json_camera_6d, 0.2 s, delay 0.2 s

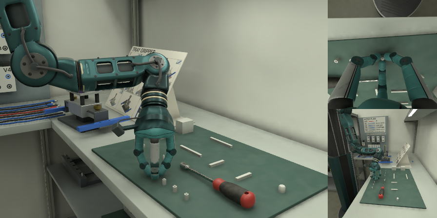R -21 147 758, 0 97 25, -3 -25 97, 10, tips 0 -13 152, 11 6 153, -12 7 153. Base. Camera 361, 0 -97 -26
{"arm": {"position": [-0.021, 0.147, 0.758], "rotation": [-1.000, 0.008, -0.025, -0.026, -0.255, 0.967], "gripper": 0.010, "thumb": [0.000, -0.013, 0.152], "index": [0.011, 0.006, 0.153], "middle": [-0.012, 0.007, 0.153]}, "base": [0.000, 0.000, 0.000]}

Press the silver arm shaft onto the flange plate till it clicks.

{"arm": {"position": [-0.021, 0.147, 0.758], "rotation": [-1.000, 0.008, -0.025, -0.026, -0.255, 0.967], "gripper": 0.000, "thumb": [0.000, -0.007, 0.151], "index": [0.004, 0.003, 0.150], "middle": [-0.003, 0.002, 0.150]}, "base": [0.000, 0.000, 0.000]}
